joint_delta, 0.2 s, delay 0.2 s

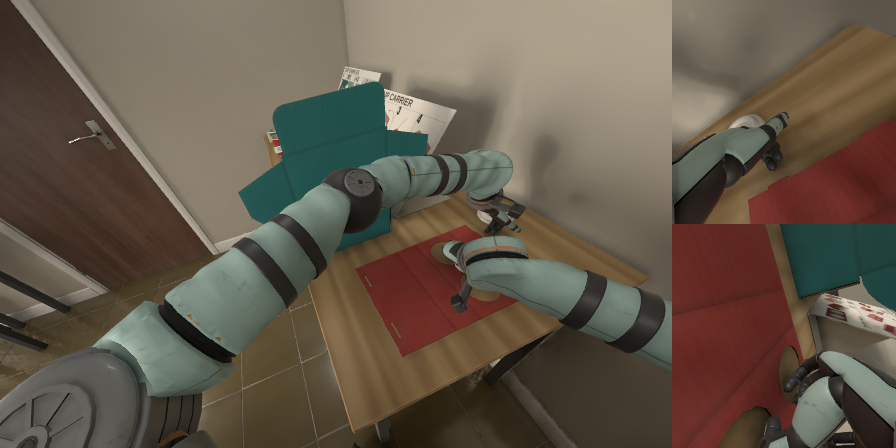R joints 87 30 -71 93 57 -81 50, 599 39 800, 37 -28 -89, 61 80 1, 20, tips 13 15 90, 14 58 91, 5 37 63. L joints 110 22 -105 39 135 -61 31, 696 12 811, -27 2 -96, -89 39 26, 0, tips 55 -80 67, 19 -62 85, 4 -64 90. Torso joints 138. Base. Head 34 29. Camera 213 51 1251, 57 49 -66, 54 -83 -15

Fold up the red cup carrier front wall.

R498500498499501500498498t500499500i500493501m500500500 L501500500499501499500500t500500500i500500500m500500500 B500500500
